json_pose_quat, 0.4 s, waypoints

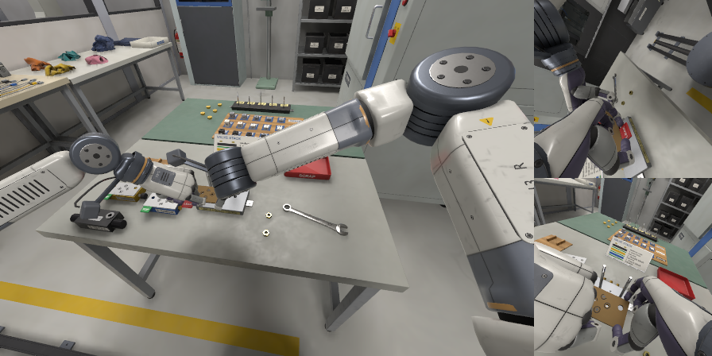R 499 99 134, 6 31 -95, 98 -19 0, 31, tips 16 15 112, 16 77 113, 6 45 62, -10 43 56, -22 42 51. L 480 184 130, 34 -6 -94, 18 98 0, 13, tips 18 -27 107, 19 -65 108, 6 -45 63, -10 -43 56, -22 -42 51. Base. Head -2 43. Camera 133 -4 534, 73 -3 -68, -4 -100 0
{"right": {"position": [0.499, 0.099, 0.134], "rotation": [0.101, -0.762, -0.628, -0.122], "gripper": 0.031, "thumb": [0.016, 0.015, 0.112], "index": [0.016, 0.077, 0.113], "middle": [0.006, 0.045, 0.062], "ring": [-0.010, 0.043, 0.056], "little": [-0.022, 0.042, 0.051]}, "left": {"position": [0.480, 0.184, 0.130], "rotation": [0.172, 0.088, 0.981, -0.016], "gripper": 0.013, "thumb": [0.018, -0.027, 0.107], "index": [0.019, -0.065, 0.108], "middle": [0.006, -0.045, 0.063], "ring": [-0.010, -0.043, 0.056], "little": [-0.022, -0.042, 0.051]}, "base": [0.000, 0.000, 0.000], "head": [-0.043, 0.749]}

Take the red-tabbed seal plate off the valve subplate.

{"right": {"position": [0.459, 0.106, 0.082], "rotation": [0.101, -0.761, -0.629, -0.120], "gripper": 0.016, "thumb": [0.016, 0.035, 0.107], "index": [0.019, 0.058, 0.106]}, "left": {"position": [0.440, 0.192, 0.078], "rotation": [0.172, 0.089, 0.981, -0.016], "gripper": 0.000, "thumb": [0.018, -0.041, 0.100], "index": [0.021, -0.050, 0.100], "little": [-0.022, -0.042, 0.052]}}
